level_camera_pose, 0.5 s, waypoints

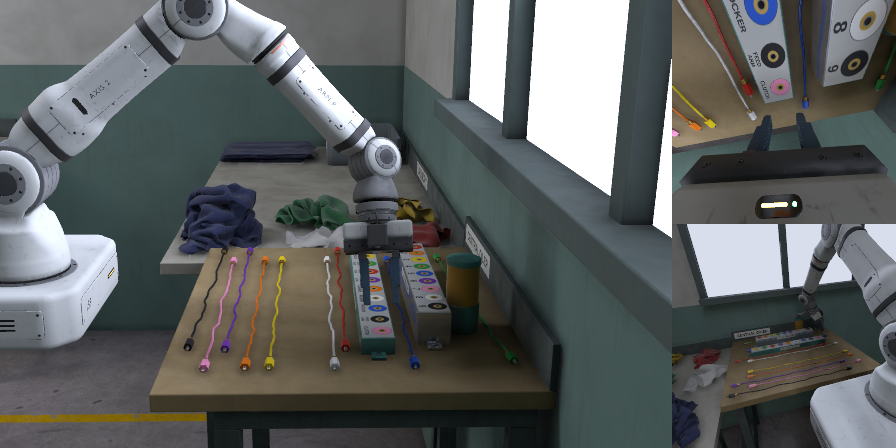R 75 466 1233, 4 91 -41, 100 -8 -6, 35. Camera 1420, 0 27 96, 100 0 0
R519617558504591459600492494035

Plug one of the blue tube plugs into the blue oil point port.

R532627546511588454597500523032
